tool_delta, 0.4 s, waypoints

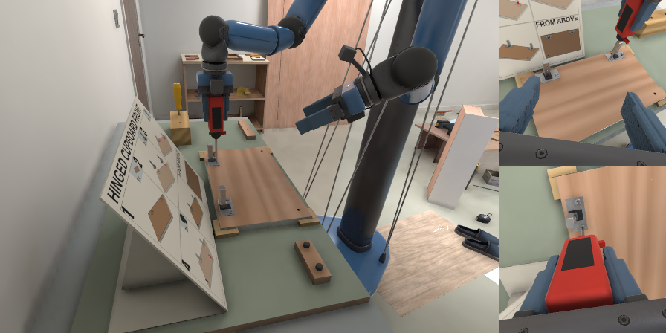R -88 284 792, 0 100 1, 97 0 25, 46. L 138 215 609, -78 57 25, 31 0 95, 94. Base. Camera 483, 2 49 87, 100 -4 0

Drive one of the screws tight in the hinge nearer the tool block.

R500499512500500500490 L500498502500500500500 B500500500
